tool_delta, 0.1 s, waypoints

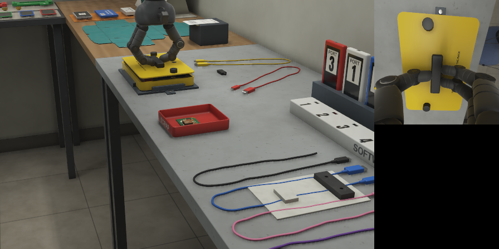R -90 381 1404, -1 100 -1, -94 -1 -33, 16, tips 0 -21 158, 15 18 160, -15 18 160. Base. Camera 1278, 0 37 93, 100 1 0

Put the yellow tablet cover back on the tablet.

R501501506500500501486t500516492i500486493m500486493 B500500500
